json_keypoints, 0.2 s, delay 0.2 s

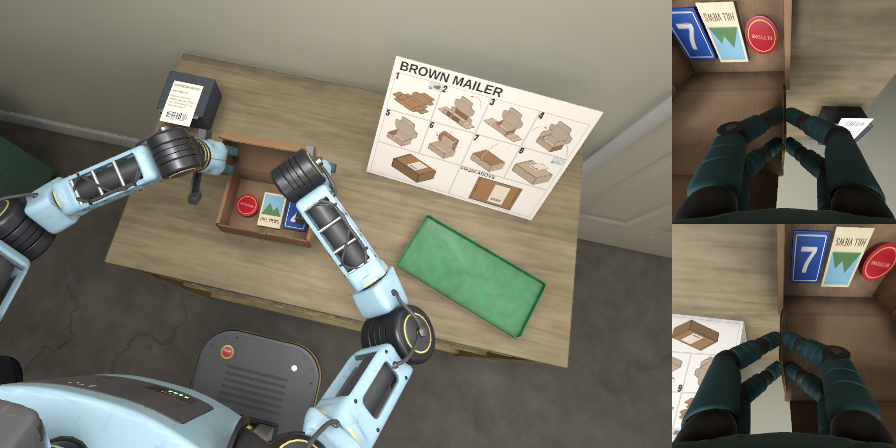R 568 -125 995, 40 3 -92, -7 100 0, 0, tips 19 -9 129, 19 4 129, -19 7 128, -19 -7 128. L 560 75 997, 40 1 -92, -1 100 0, 0, tips 19 7 129, 19 -6 130, -19 -8 128, -19 6 128. Base. Camera 238 -248 1840, 27 6 -96, 22 -97 0
{"right": {"points": [520.1, -128.2, 1105.1, 568.7, -134.6, 995.1, 567.2, -114.7, 995.1], "thumb": [18.7, -8.9, 128.9], "index": [18.6, 4.1, 129.2], "middle": [-18.6, 6.8, 128.3], "ring": [-18.6, -6.7, 128.4]}, "left": {"points": [512.4, 73.6, 1106.7, 560.2, 84.7, 996.7, 560.5, 64.7, 996.6], "thumb": [18.6, 6.8, 129.2], "index": [18.6, -6.1, 130.3], "middle": [-18.6, -7.5, 128.3], "ring": [-18.6, 5.9, 128.0]}, "base": [0.0, 0.0, 0.000]}

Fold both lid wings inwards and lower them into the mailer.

{"right": {"points": [456.3, -116.5, 1072.8, 535.2, -128.7, 982.7, 536.1, -108.7, 983.0], "thumb": [18.7, 4.2, 122.9], "index": [18.6, -18.7, 114.1], "middle": [-18.6, -12.4, 116.7], "ring": [-18.6, 13.4, 116.8]}, "left": {"points": [449.7, 57.0, 1073.7, 527.0, 76.7, 983.5, 529.6, 56.9, 983.6], "thumb": [18.6, -8.4, 120.7], "index": [18.6, 19.1, 114.1], "middle": [-18.6, 10.4, 118.2], "ring": [-18.6, -12.5, 117.7]}, "base": [0.2, 0.0, 0.000]}
